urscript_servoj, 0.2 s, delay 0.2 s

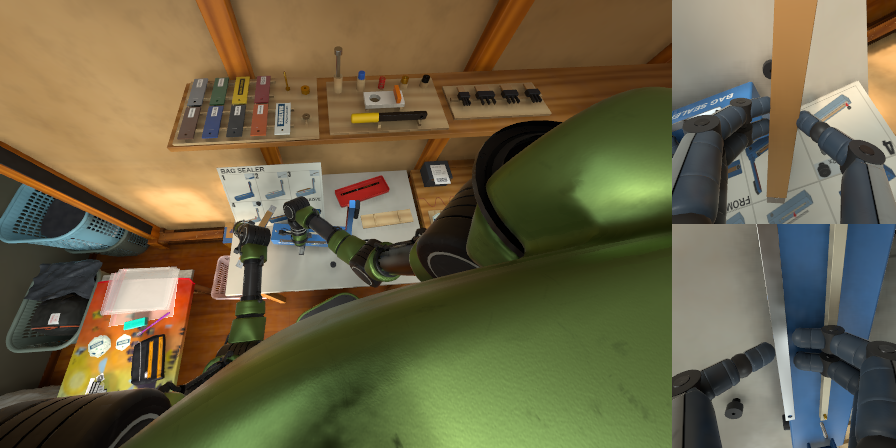R joints -20 9 70 25 -100 50, 445 -55 58, 10 -7 -99, 86 -50 12, 14, tips 0 -16 130, 12 15 130, -12 15 131. L joints -22 -2 91 -42 -58 -106, 531 114 133, 24 -5 -97, 79 59 16, 19, tips 0 19 144, 12 -18 146, -12 -18 146. Torso joints 815. Base. Head -27 66. Camera 87 -27 997, 36 -19 -91, -46 -89 0
servoj([-0.3467, 0.1612, 1.2145, 0.4352, -1.7540, 0.8718]) # right
rq_move(226) # right
set_thumb([0.000, -0.016, 0.130]) # right
set_index([0.012, 0.015, 0.130]) # right
set_middle([-0.012, 0.015, 0.131]) # right
servoj([-0.3837, -0.0342, 1.5916, -0.7398, -1.0189, -1.8443]) # left
rq_move(216) # left
set_thumb([0.000, 0.019, 0.144]) # left
set_index([0.012, -0.018, 0.146]) # left
set_middle([-0.012, -0.018, 0.146]) # left
set_torso([0.815])
set_base([0.000, 0.000, 0.0000])
set_head([-0.4768, 1.1519])

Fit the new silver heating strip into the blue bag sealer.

servoj([-0.3423, 0.1656, 1.2047, 0.4338, -1.7514, 0.8657]) # right
set_thumb([0.000, -0.016, 0.129]) # right
set_index([0.012, 0.015, 0.131]) # right
set_middle([-0.012, 0.016, 0.131]) # right
rq_move(246) # left
set_thumb([0.000, -0.010, 0.130]) # left
set_index([0.012, 0.006, 0.136]) # left
set_middle([-0.012, 0.008, 0.134]) # left
